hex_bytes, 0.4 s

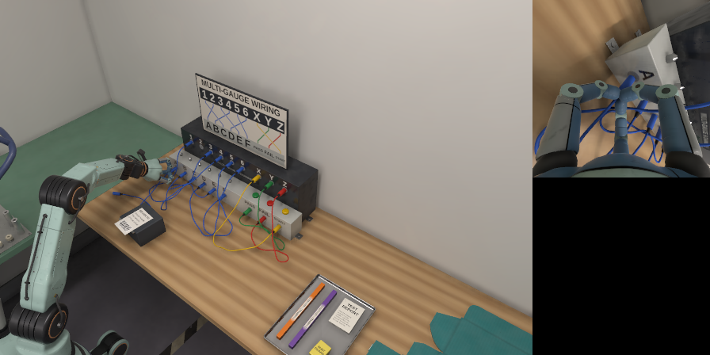R -430 1141 1390, 49 61 62, 87 -39 -31, 1, tips 0 -10 132, 5 3 129, -9 5 132. Base. Camera 1186, -2 65 76, 100 3 0

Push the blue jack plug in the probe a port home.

82781384B7F27FB7EAFFF8008167E77E07F47E48287EA7D1800800800
